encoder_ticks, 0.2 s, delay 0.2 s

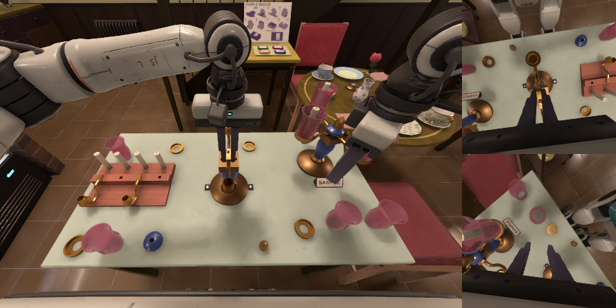R joints 101 62 -88 122 -79 97 -164, 370 -253 227, 0 0 -100, -71 71 0, 45. L joints 94 14 -84 94 -85 96 -99, 424 7 214, 0 0 -100, -1 100 0, 13. Torso joints 347. Base. Head 0 50. Camera 147 0 552, 64 0 -77, 0 -100 0
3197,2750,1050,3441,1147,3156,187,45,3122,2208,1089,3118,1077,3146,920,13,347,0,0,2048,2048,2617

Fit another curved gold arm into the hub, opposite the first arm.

3197,2750,1050,3441,1147,3156,187,45,3109,2201,1087,3085,1089,3149,895,0,347,0,0,2048,2048,2617
